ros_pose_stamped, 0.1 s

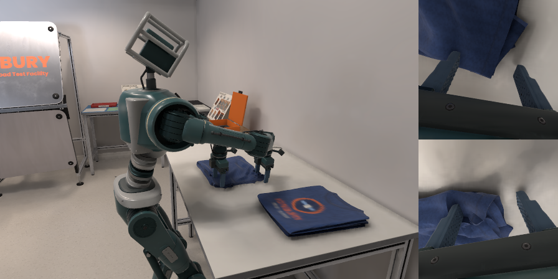R 548 -31 23, 0 14 -99, -6 -99 -14, 75. L 317 -10 41, 3 13 -99, -6 -99 -14, 75. Base. Camera -201 -1052 581, 39 87 -28, 91 -41 -1
right_pose: {position: {x: 0.5478, y: -0.0306, z: 0.0229}, orientation: {x: -0.997, y: 0.032, z: 0.000, w: 0.068}}
right_gripper: {position: 0.0746}
left_pose: {position: {x: 0.3173, y: -0.0096, z: 0.0405}, orientation: {x: -0.997, y: 0.030, z: -0.015, w: 0.068}}
left_gripper: {position: 0.0750}
base: {forward: 0.0000, left: 0.0000, turn_left: 0.000}

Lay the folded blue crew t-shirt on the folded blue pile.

right_pose: {position: {x: 0.5478, y: -0.0307, z: 0.0229}, orientation: {x: -0.997, y: 0.032, z: 0.000, w: 0.068}}
left_pose: {position: {x: 0.3176, y: -0.0057, z: 0.0409}, orientation: {x: -0.997, y: 0.030, z: -0.015, w: 0.068}}
base: {forward: 0.0000, left: -0.0002, turn_left: 0.000}
